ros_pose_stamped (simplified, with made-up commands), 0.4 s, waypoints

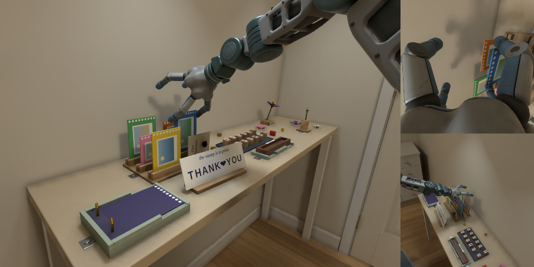R 764 -192 997, 82 -19 -54, -22 77 -59, 141, tips 0 -78 157, 82 0 157, 0 82 157, -80 0 158. Base. Camera 330 420 1106, 48 -83 -29, -86 -51 4
pose: {position: {x: 0.7636, y: -0.1915, z: 0.9971}, orientation: {x: -0.245, y: 0.844, z: -0.231, w: 0.417}}
gripper: {position: 0.1413}
thumb: {thumb_x: 0.0000, thumb_y: -0.0780, thumb_z: 0.1574}
index: {index_x: 0.0823, index_y: 0.0000, index_z: 0.1570}
middle: {middle_x: 0.0000, middle_y: 0.0823, middle_z: 0.1570}
ring: {ring_x: -0.0796, ring_y: 0.0000, ring_z: 0.1576}
base: {forward: 0.0000, left: 0.0000, turn_left: 0.000}

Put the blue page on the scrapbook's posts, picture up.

pose: {position: {x: 0.7636, y: -0.1916, z: 0.9973}, orientation: {x: -0.245, y: 0.844, z: -0.231, w: 0.417}}
gripper: {position: 0.0851}
thumb: {thumb_x: 0.0000, thumb_y: -0.0571, thumb_z: 0.1608}
index: {index_x: 0.0448, index_y: 0.0000, index_z: 0.1603}
middle: {middle_x: 0.0000, middle_y: 0.0448, middle_z: 0.1603}
ring: {ring_x: -0.0449, ring_y: 0.0000, ring_z: 0.1605}
